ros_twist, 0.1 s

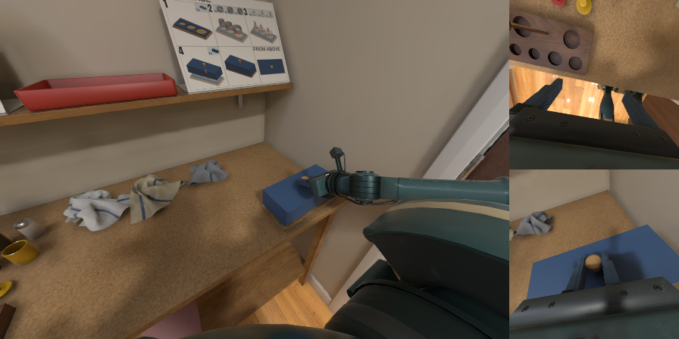R 400 -433 150, 84 -7 -53, -9 -100 0, 27. L 388 319 258, 0 0 -100, 0 -100 0, 110. Base. Head -32 36. Camera 104 -46 520, 69 -43 -58, -52 -85 0

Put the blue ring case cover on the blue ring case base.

right_twist: {linear: {x: 0.007, y: -0.006, z: -0.017}, angular: {x: 0.00, y: 0.00, z: 0.00}}
right_gripper: {position: 0.020}
left_twist: {linear: {x: 0.000, y: 0.000, z: 0.000}, angular: {x: 0.00, y: 0.00, z: 0.00}}
left_gripper: {position: 0.110}
cmd_vel: {linear: {x: 0.000, y: 0.000}, angular: {z: 0.00}}
head: {pan: 0.00, tilt: 0.00}
